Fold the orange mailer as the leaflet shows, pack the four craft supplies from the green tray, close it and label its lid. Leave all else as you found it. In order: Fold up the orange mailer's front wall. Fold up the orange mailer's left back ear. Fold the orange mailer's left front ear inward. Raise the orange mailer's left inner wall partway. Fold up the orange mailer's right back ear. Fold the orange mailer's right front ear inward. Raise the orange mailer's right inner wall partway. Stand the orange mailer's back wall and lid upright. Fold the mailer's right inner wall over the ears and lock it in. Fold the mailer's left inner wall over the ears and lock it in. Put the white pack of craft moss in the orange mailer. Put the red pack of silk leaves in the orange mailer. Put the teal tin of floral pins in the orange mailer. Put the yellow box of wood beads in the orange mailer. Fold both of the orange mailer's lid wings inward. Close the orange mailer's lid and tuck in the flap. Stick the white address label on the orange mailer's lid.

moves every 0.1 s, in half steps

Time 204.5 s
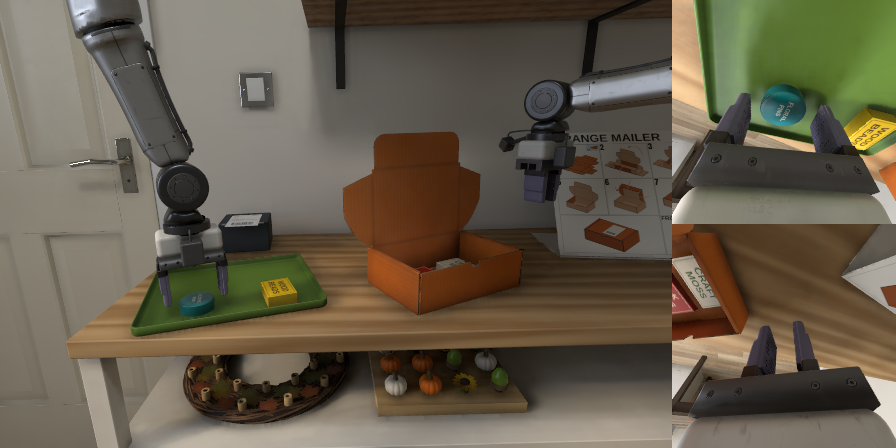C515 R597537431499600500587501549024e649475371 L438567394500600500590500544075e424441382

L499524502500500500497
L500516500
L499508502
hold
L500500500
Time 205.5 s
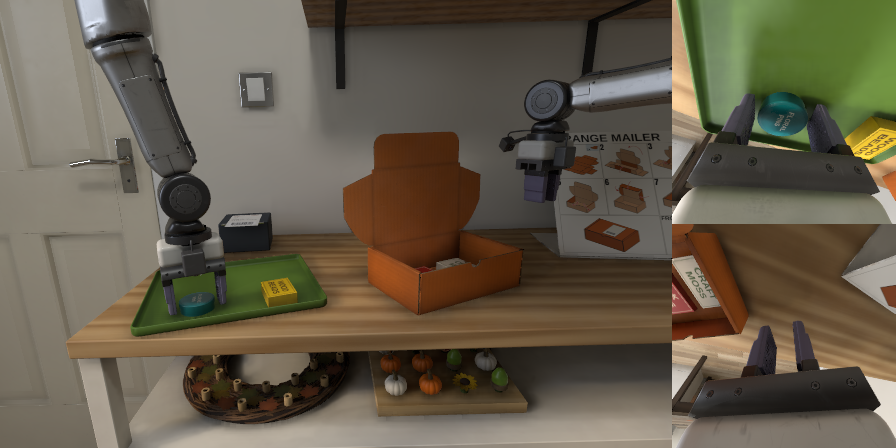C515 R597537432499600500587501549024e649475371 L438571394501600500590500544063e427444384

hold
L500500500500500500497
hold
L500498500500500500497
hold
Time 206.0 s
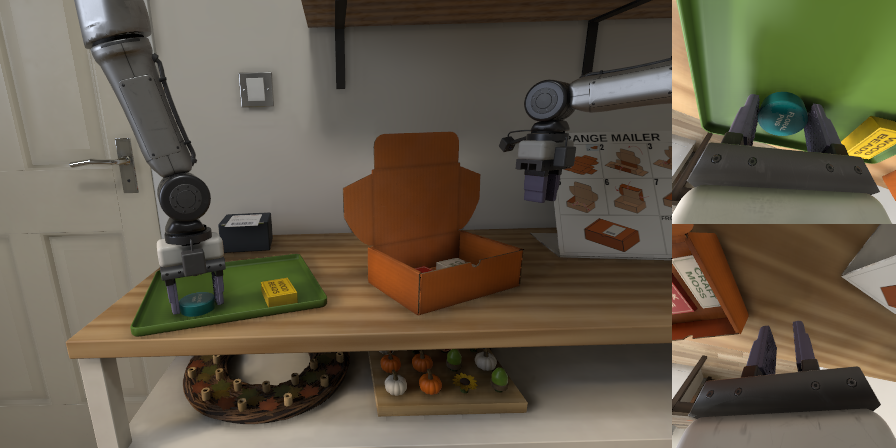C515 R597537432499600500587501549024e649475371 L438570394501600500590500544057e427444383

L500500500500500500497
hold
L500500500500500500497
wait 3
L500486500
L500468500
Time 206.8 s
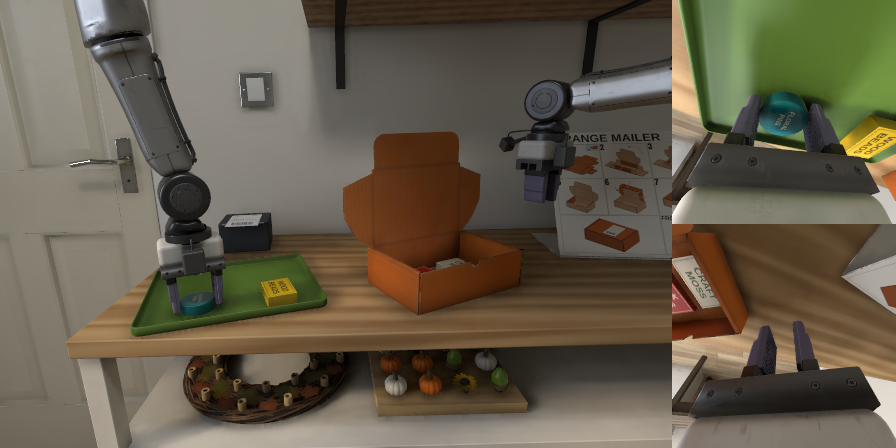C515 R597537432499600500587501549024e649476371 L438569394501600500590500544054e426443383

L497444501e463452489
L502424501e454436486
L520410498e454430480
L543410498e462438480
L576432501
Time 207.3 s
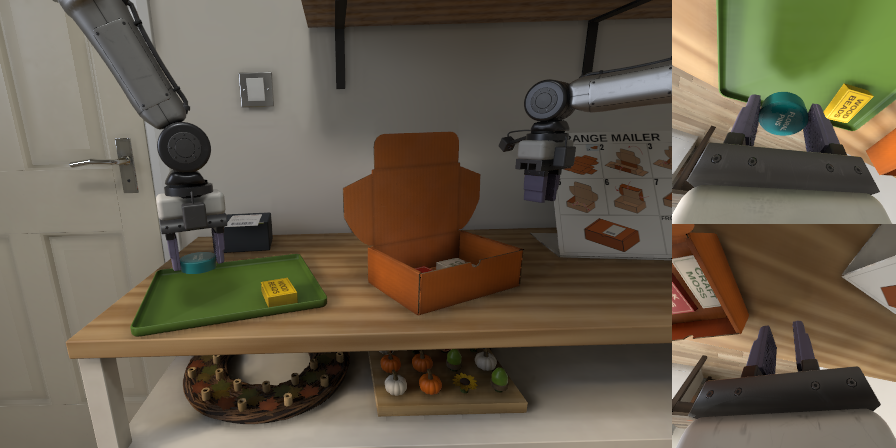C515 R596537431499600500587501549024e649475371 L442550394500600500590500544054e416428379

L601462502
L617486499
L619498499
L616502500e538554526
L616502500e543556530
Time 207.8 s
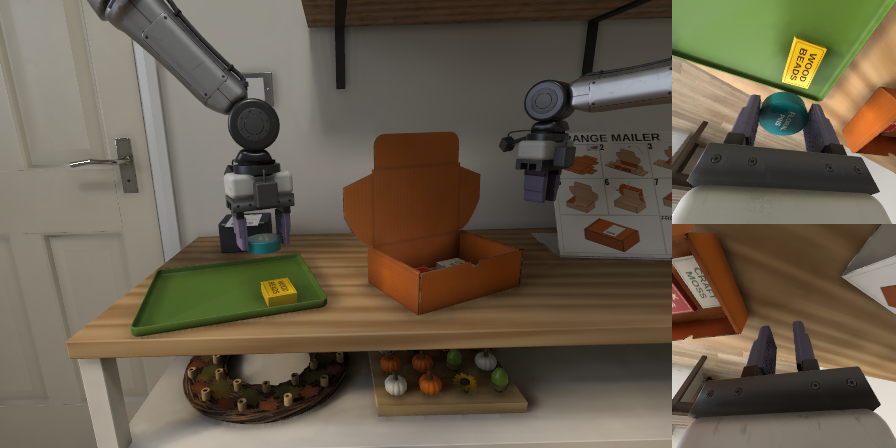C515 R596537431499600500587501549024e649476371 L470545394500600500590500544054e420435381

L616502500e549558530
L616502502e554560527
L616500507e560558529
L616500515e567558532
L612502524e574554537
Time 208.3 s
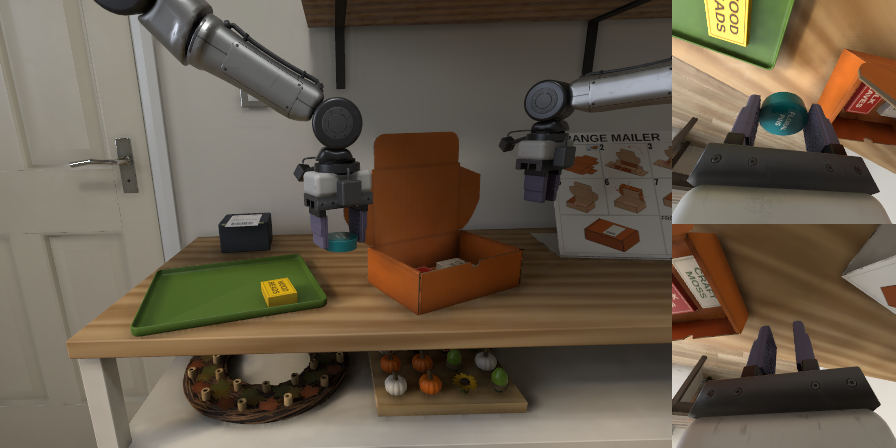C515 R596537431499600500587501549024e649476371 L501545396500600500590500544054e435451389

L609502534e577548540
L608500542e582542544
L604500549e582536544
L599500551e583530542
L591500549e580524537
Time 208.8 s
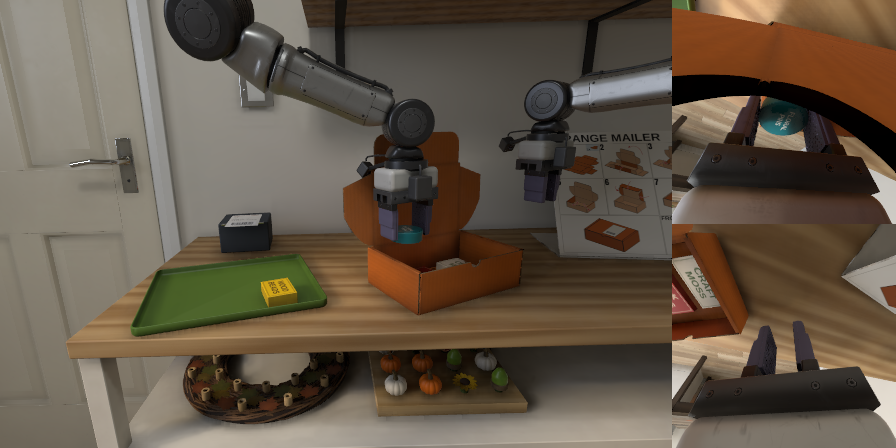C515 R597537432499600500587501549024e649476371 L529546407500600500590500544054e457461400

L572500538e565516527
L551500529e547510518
L525500513e524506510
hold
L498500499
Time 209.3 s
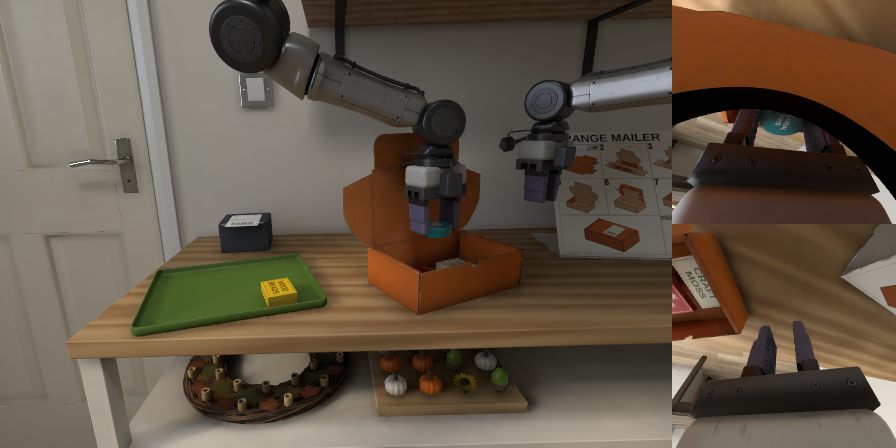C515 R597537432499600500587501549024e649476371 L540546413500600500590500544054e467464405

hold
L500508500
L497540503
L496572505
L497576503
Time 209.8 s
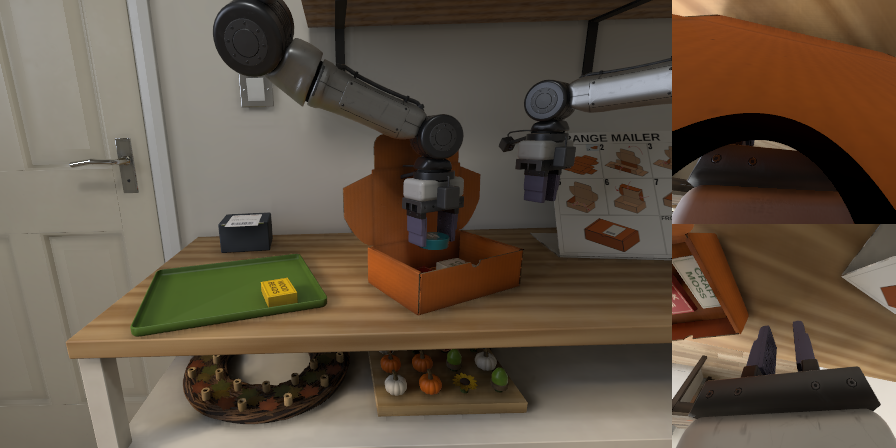C515 R596537432499600500587501549024e649476371 L540554414500600500590500544054e470466403

L499560502e530514492
L499544502
L499530502
L500520500
L500514500500500500509
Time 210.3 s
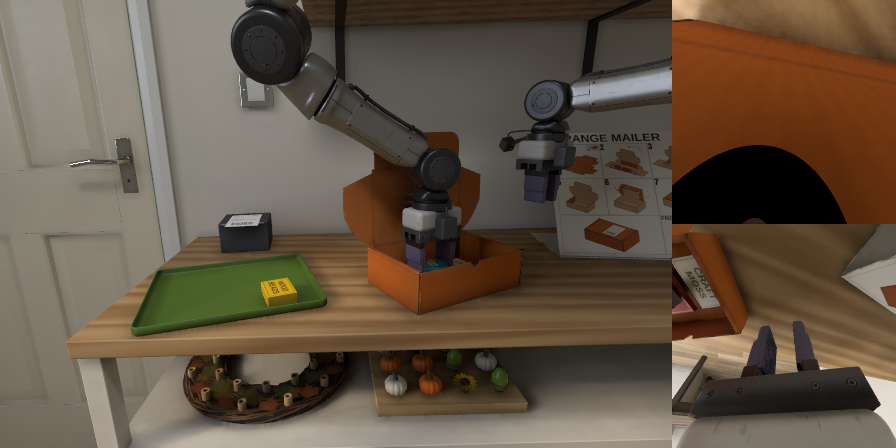C515 R597537431499600500587501549024e649476371 L540565414501600500590500544054e476469401

hold
hold
hold
hold
hold
